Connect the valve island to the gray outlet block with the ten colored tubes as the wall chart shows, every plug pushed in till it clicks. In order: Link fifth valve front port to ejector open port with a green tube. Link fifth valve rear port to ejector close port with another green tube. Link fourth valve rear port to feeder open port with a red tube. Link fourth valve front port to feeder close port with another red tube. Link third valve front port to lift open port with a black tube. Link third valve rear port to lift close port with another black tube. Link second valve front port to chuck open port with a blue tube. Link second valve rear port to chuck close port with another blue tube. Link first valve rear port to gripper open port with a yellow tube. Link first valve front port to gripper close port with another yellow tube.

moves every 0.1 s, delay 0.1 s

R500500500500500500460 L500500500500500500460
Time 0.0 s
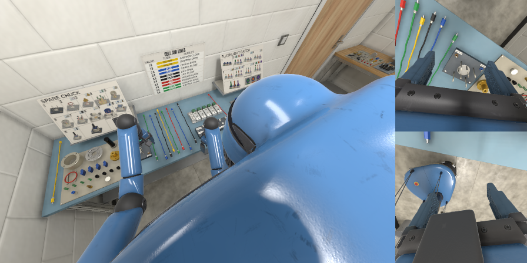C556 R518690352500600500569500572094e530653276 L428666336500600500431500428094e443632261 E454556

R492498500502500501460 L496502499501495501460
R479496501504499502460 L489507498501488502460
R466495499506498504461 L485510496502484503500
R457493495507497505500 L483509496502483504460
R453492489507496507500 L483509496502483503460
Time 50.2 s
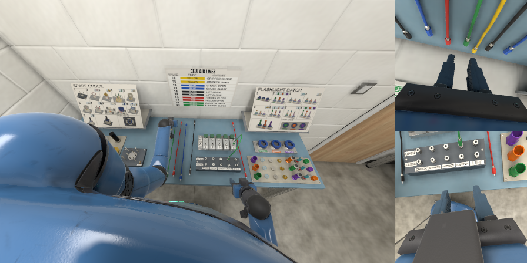C555 R551676298497582558600500505045e559644186 L455701415507572569400504506027e454649295 E522555

L497511515
hold
hold
hold
hold
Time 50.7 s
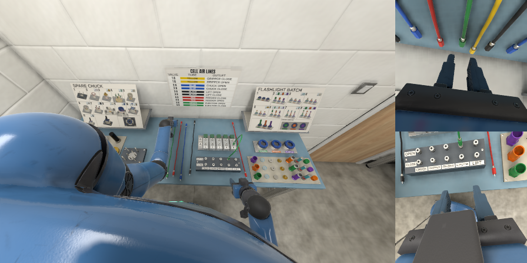C555 R551676298497582558600500505045e559644186 L454704420506570571400500508027e454646300 E522555

hold
hold
R500501501
R500501500
hold
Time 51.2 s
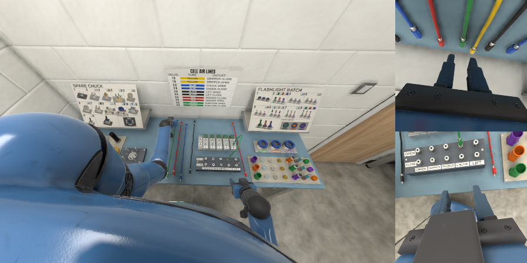C555 R551677298497582558600500505045e559644186 L454705420506570571400500508027e454646300 E522555

hold
hold
L501510507500498501500
L502520514500496501500
L503520511500497500500
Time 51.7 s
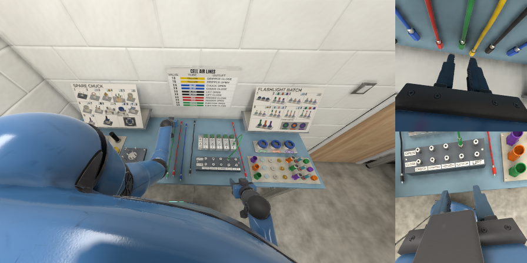C555 R551677298497581558600500505045e559644186 L454708422504570571400499506027e454646302 E522555

L502517505500498500500
L500512501500499500500
L500507499
hold
L500500500
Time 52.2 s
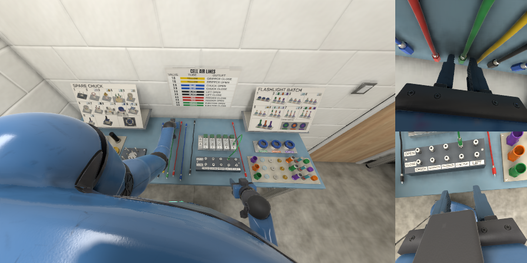C555 R551677298497582558600500505045e559644186 L455715424502570571400500503027e455642309 E522555

L500500500500500500474
hold
hold
hold
L499499500
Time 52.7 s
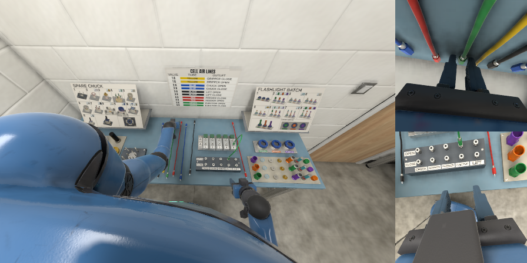C555 R551677298497582558600500505045e559644186 L455715424502570571400500503015e455642309 E522555

hold
hold
hold
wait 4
L499490499500500499500
L499481498500499498500
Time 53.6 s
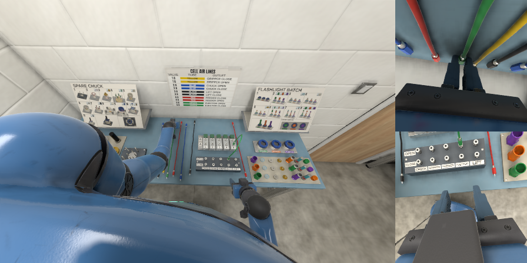C555 R551677298497582558600500505045e559644186 L455715424502570571400500503013e455642309 E522555

L499478498499498497500
L498477499498497496500
L498476501498496494500
L499476503498496492500
L499472502498496491500
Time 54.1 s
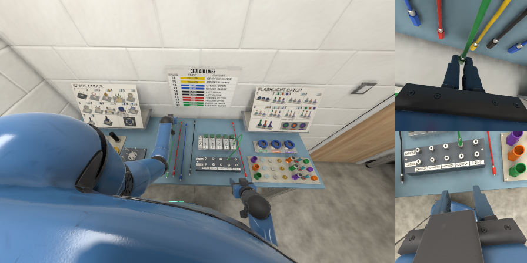C555 R551677298497582558600500505045e559644186 L454702424505572569400508498013e454644305 E522555

L498467500498495490500
L499462496497495489500
L501456494497496488500
L502452494497495486500
L502450495496495484500
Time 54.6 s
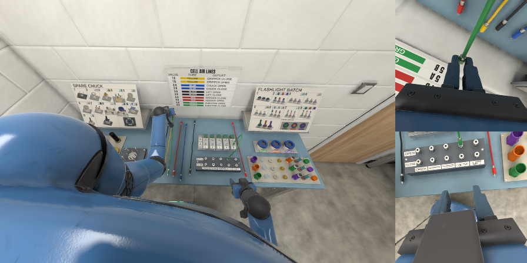C555 R551677298497582558600500505045e559644186 L453681422514573567405529488013e453645304 E522555

L502449496496496483500
L503450496496496483500
L504451494496497483500
L506451493496497484500
L508451490496497484500
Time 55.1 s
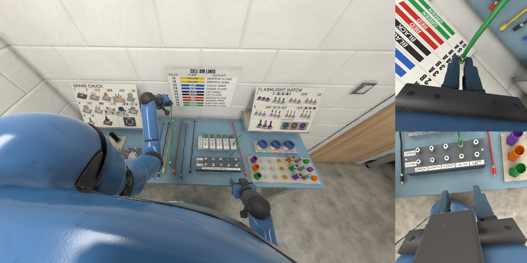C555 R551677298497582558600500505045e559644186 L455653419532571563420556478013e449642308 E522555

L512452487495498484500
L516455484494498485500
L520459482494498486500
L525464480494498487500
L528470479493499488500
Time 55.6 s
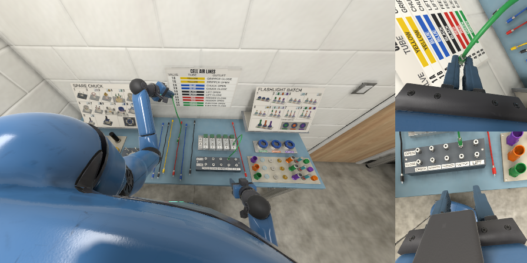C555 R551677298497582558600500505045e559644186 L462631411546566559438572469013e447639313 E522555

L530474477492499490500
L532478476492498490500
L536482475491497490500
L539486473491497491500
L542490472491497492500
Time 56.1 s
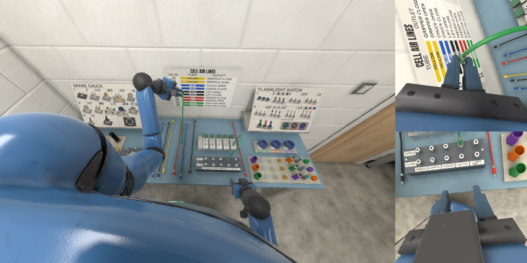C555 R551677298497582558600500505045e559644186 L482616397557564551456577454013e451639315 E522555

L544494472491497492500
L545497471490497492500
L545500470490497493500
L545501470491497493500
L544502469491496493500
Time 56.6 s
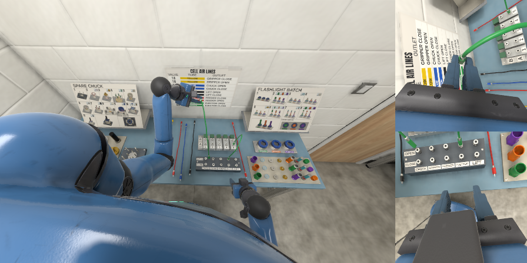C555 R551677298497582558600500505045e559644186 L506614381563564544470572438013e461642310 E522555

L543502468490496494500
L542502467490496494500
L541502466490496494500
L539501466491497494500
L534501468492497495500
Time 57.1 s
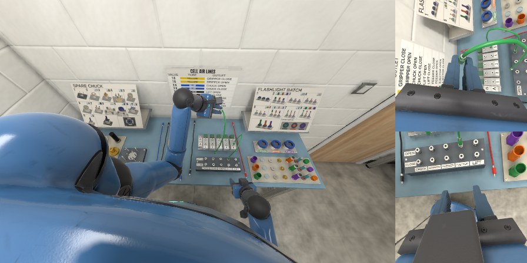C555 R551677298497582558600500505045e559644186 L528616364567564538483563424013e471645301 E522555

R500500500 L528501472492497495500
L522501476493497496500
L517500478495498497500
L516500480495498497500
L517500481495498497500
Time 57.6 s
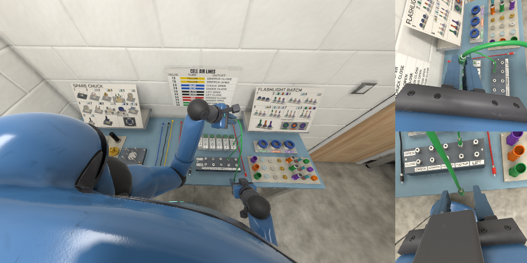C555 R551677298497582558600500505045e559644186 L543616348570563533493553415013e476646294 E522555

L517500482495499498500
L514500484496499498500
L508500491
L502500497
hold
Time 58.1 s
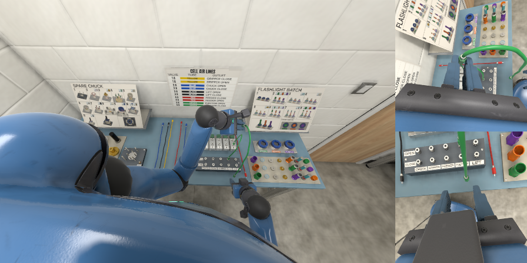C555 R551677298497582558600500505045e559644186 L550616341571563531496547412013e479647291 E522555

hold
hold
hold
hold
hold
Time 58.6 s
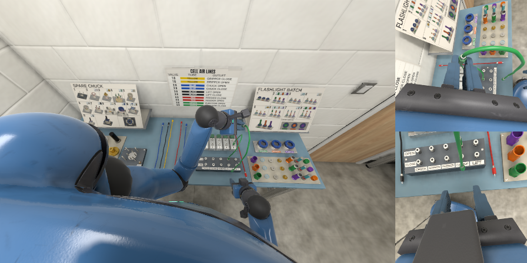C555 R551677298497582558600500505045e559644186 L550617341572563531496547412013e479647291 E522555

hold
hold
hold
hold
hold
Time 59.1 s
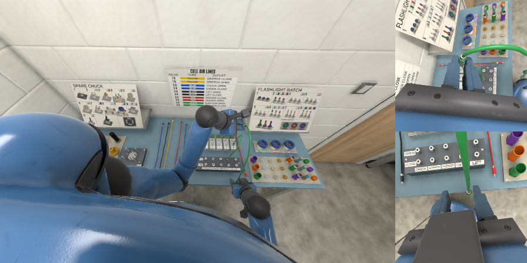C555 R551677298497582558600500505045e559644186 L550617341572563531496547412013e479647291 E522555

hold
hold
hold
hold
hold
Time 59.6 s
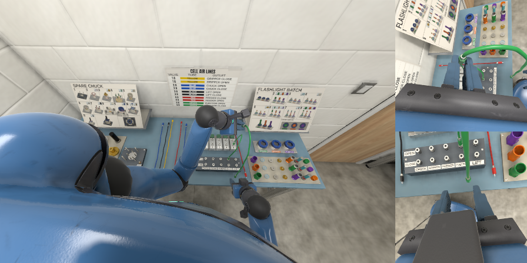C555 R551677298497582558600500505045e559644186 L550617341572563531496547412013e479647291 E522555

hold
hold
hold
hold
hold
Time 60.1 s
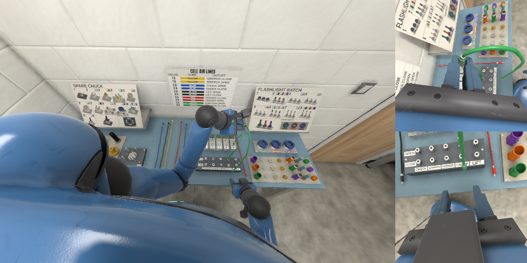C555 R551677298497582558600500505045e559644186 L550617341572563531496547412013e479647291 E522555

hold
hold
hold
hold
hold
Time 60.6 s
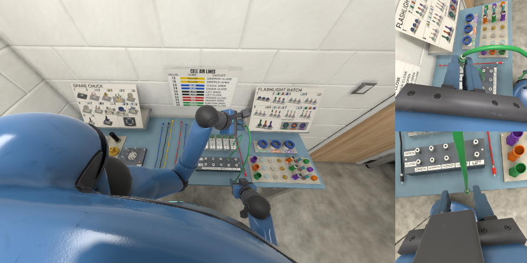C555 R551677298497582558600500505045e559644186 L550617341572563531496547412013e479647291 E522555

hold
hold
hold
hold
hold
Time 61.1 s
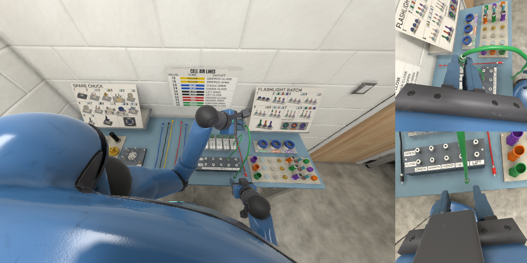C555 R551677298497582558600500505045e559644186 L550617341572563531496547412013e479647291 E522555

hold
hold
hold
hold
hold
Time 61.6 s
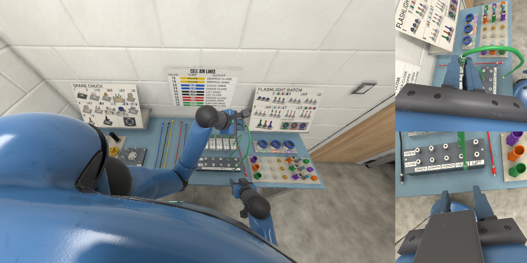C555 R551677298497582558600500505045e559644186 L550617341572563531496547412013e479647291 E522555

hold
hold
hold
hold
hold
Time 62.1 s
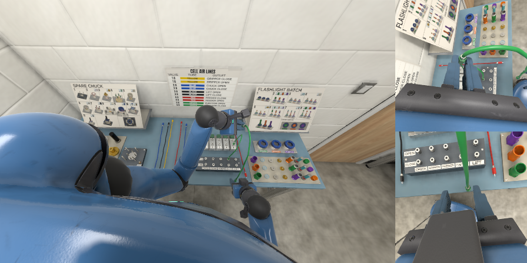C555 R551677298497582558600500505045e559644186 L550617341572563531496547412013e479647291 E522555

hold
hold
hold
hold
hold
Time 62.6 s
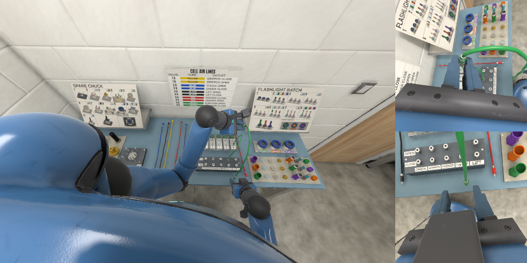C555 R551677298497582558600500505045e559644186 L550617341572563531496547412013e479647291 E522555

hold
hold
hold
hold
hold
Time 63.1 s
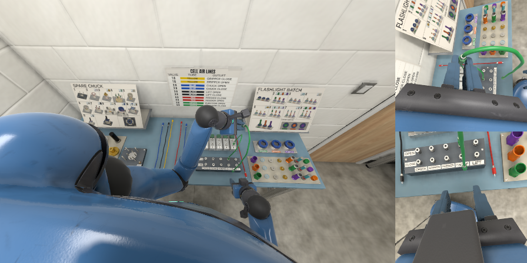C555 R551677298497582558600500505045e559644186 L550617341572563531496547412013e479647291 E522555

hold
hold
hold
hold
hold
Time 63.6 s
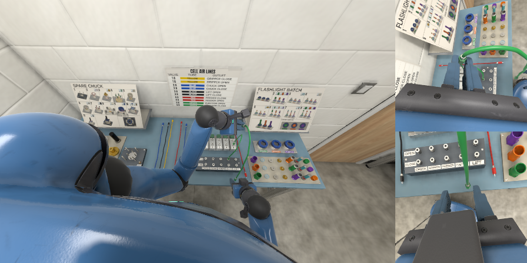C555 R551677298497582558600500505045e559644186 L550617341572563531496547412013e479647291 E522555

hold
hold
hold
hold
hold
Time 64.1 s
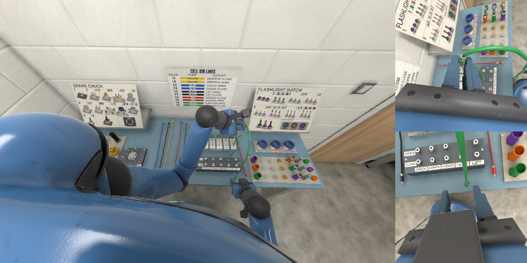C555 R551677298497582558600500505045e559644186 L550617341572563531496547412013e479647291 E522555

hold
hold
hold
hold
hold
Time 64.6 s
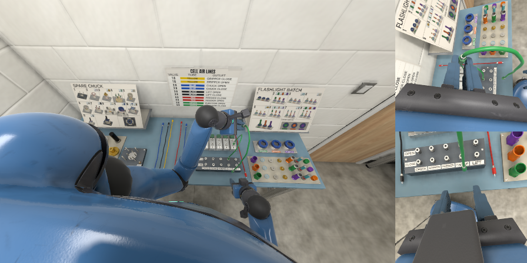C555 R551677298497582558600500505045e559644186 L550617341572563531496547412013e479647291 E522555

hold
hold
hold
hold
hold
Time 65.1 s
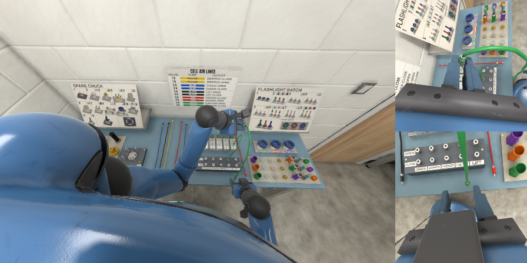C555 R551677298497582558600500505045e559644186 L550617341572563531496547412013e479647291 E522555

hold
hold
hold
hold
hold
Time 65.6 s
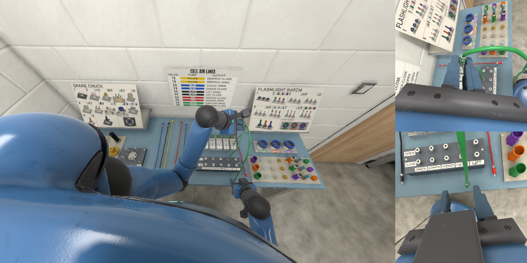C555 R551677298497582558600500505045e559644186 L550617341572563531496547412013e479647291 E522555

hold
hold
hold
hold
hold
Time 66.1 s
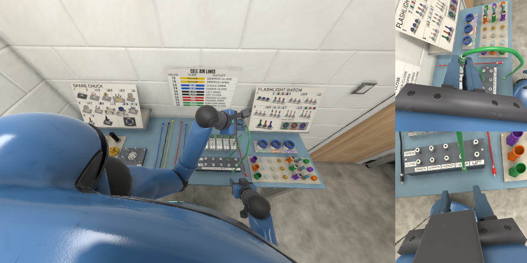C555 R551677298497582558600500505045e559644186 L550617341572563531496547412013e479647291 E522555

hold
hold
hold
hold
hold
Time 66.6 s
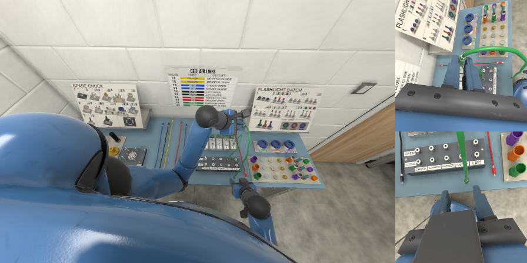C555 R551677298497582558600500505045e559644186 L550617341572563531496547412013e479647291 E522555

hold
hold
hold
hold
hold
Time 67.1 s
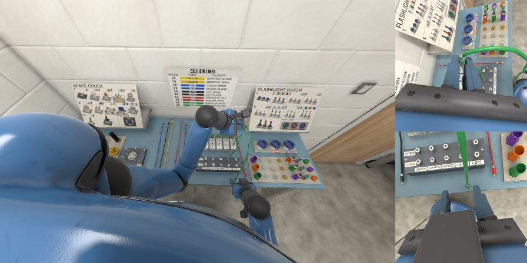C555 R551677298497582558600500505045e559644186 L550617341572563531496547412013e479647291 E522555

hold
hold
hold
hold
hold
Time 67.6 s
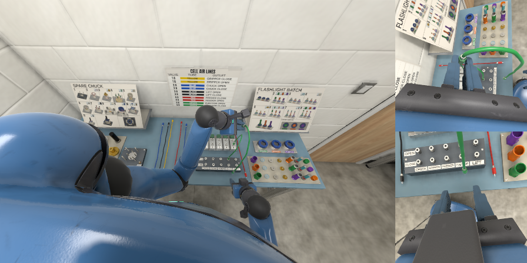C555 R551677298497582558600500505045e559644186 L550617341572563531496547412013e479647291 E522555

hold
hold
hold
hold
hold
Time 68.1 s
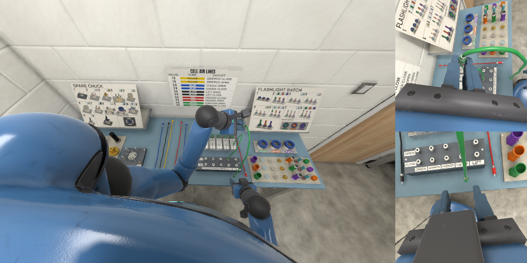C555 R551677298497582558600500505045e559644186 L550617341572563531496547412013e479647291 E522555

hold
hold
hold
hold
hold
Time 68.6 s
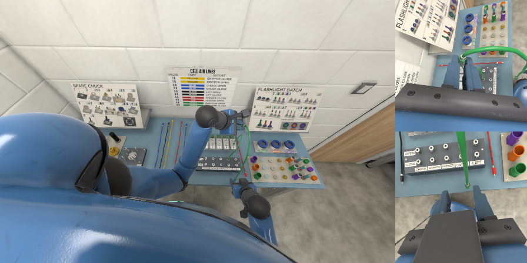C555 R551677298497582558600500505045e559644186 L550617341572563531496547412013e479647291 E522555

hold
hold
hold
hold
hold
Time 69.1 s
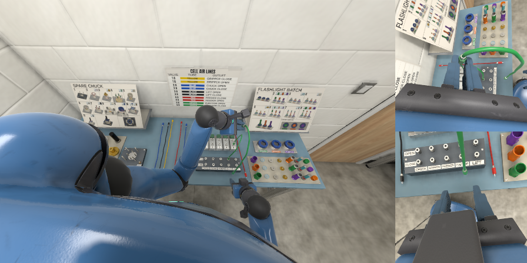C555 R551677298497582558600500505045e559644186 L550617341572563531496547412013e479647291 E522555

hold
hold
hold
hold
hold
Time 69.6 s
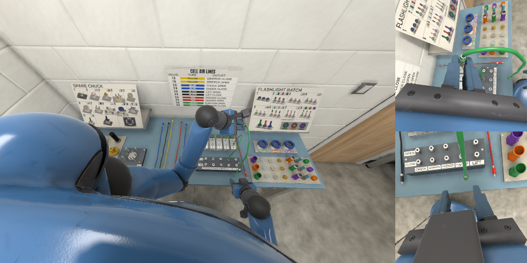C555 R551677298497582558600500505045e559644186 L550617341572563531496547412013e479647291 E522555

hold
hold
hold
hold
hold
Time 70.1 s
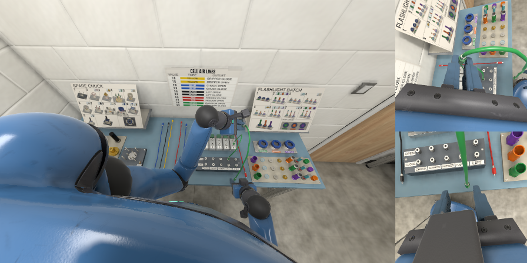C555 R551677298497582558600500505045e559644186 L550617341572563531496547412013e479647291 E522555

hold
hold
hold
hold
hold
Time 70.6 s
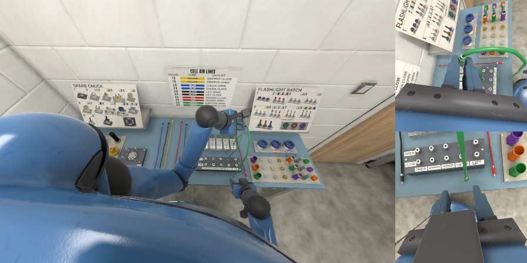C555 R551677298497582558600500505045e559644186 L550617341572563531496547412013e479647291 E522555

hold
hold
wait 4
R504513509
R508526519499500500500
R507529522
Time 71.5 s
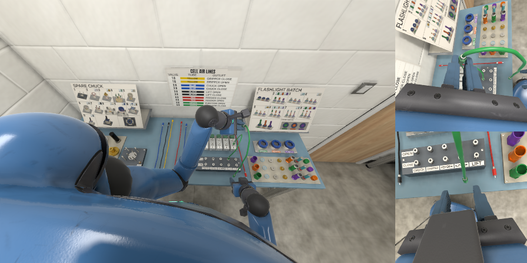C555 R552681301497582558600500505045e558645187 L550616341572563531496547412013e479647291 E522555

R504526520
R501520515
R500513509500500500460
R500507503500500500460
R500503501500500500460 L500499499
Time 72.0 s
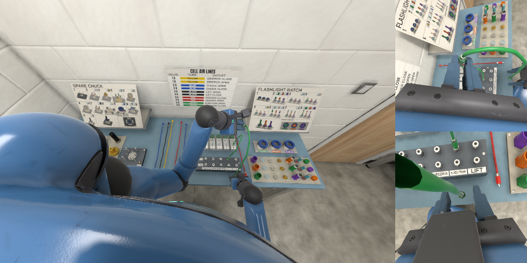C555 R553692309497582557600500505045e556648195 L550617341572563531496547412013e479647290 E522555

hold
R500499500500500500462
hold
R500500500
hold
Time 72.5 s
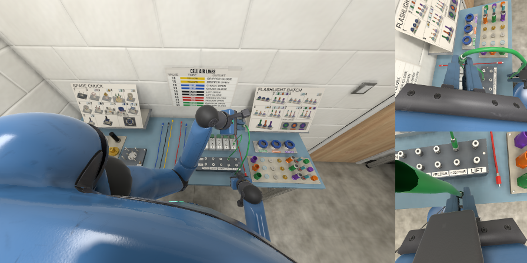C555 R554693309497582557600500505011e556649196 L550616341572563531496547412013e479647291 E522555

hold
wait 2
R499500503 L500511507497500500500
R499500506 L501524515494500501500
R499500508501500500500 L500533521493500501500
R499500509 L500538524492500501500
